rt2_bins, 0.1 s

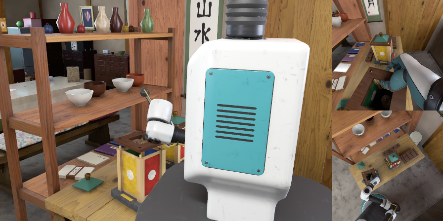R 336 -475 239, 60 -25 -76, -42 -90 -3, 19, tips 16 22 125, 16 66 126, 7 45 63, -10 43 56, -22 42 51. Base. Camera -52 510 640, 31 -91 -27, -95 -33 1

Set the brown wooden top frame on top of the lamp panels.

0 128 128 125 128 128 128 244 128 128 128 128 128 128 128 128 128 128 128 128 128 128 128 128 128 128
